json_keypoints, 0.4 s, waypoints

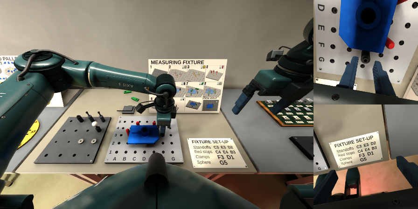R 332 -306 242, 0 0 -100, 0 -100 0, 110. L 373 -26 91, 0 0 -100, 100 -4 0, 29. Base. Head 0 44. Camera 111 0 478, 72 0 -69, 0 -100 0
{"right": {"points": [331.7, -306.0, 362.4, 332.2, -241.4, 242.2, 332.2, -371.4, 242.6]}, "left": {"points": [372.8, -25.8, 210.7, 397.1, -27.3, 90.7, 348.5, -25.2, 90.8]}, "base": [0.0, 0.0, 0.000], "head": [0.000, 0.767]}

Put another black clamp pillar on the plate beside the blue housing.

{"right": {"points": [331.8, -305.6, 362.6, 332.3, -241.0, 242.4, 332.3, -371.0, 242.9]}, "left": {"points": [388.1, 53.0, 236.1, 414.9, 44.6, 116.2, 361.5, 60.2, 116.1]}}
